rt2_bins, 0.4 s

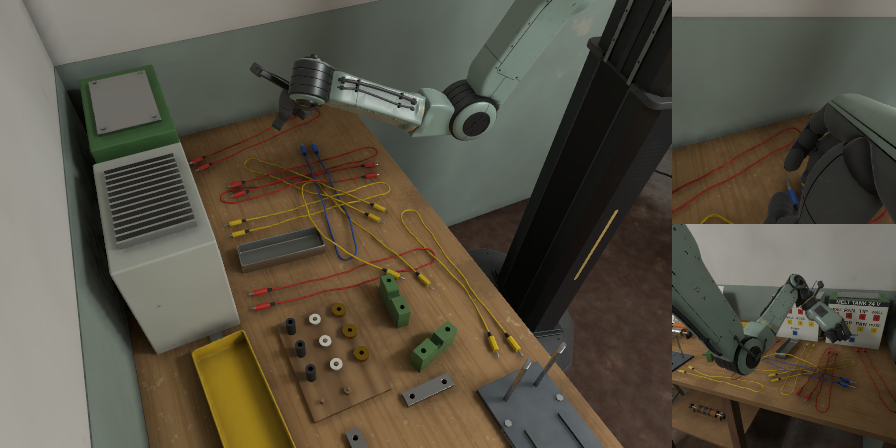R 629 -129 160, 42 -24 -88, -48 -88 1, 13, tips 22 33 128, 23 79 130, 8 53 90, -14 49 80. Base. Camera 647 813 827, -10 -66 -74, -99 15 -1

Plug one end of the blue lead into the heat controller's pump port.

0 115 120 88 124 116 76 225 128 128 128 128 128 128 128 128 128 128 128 128 128 128 128
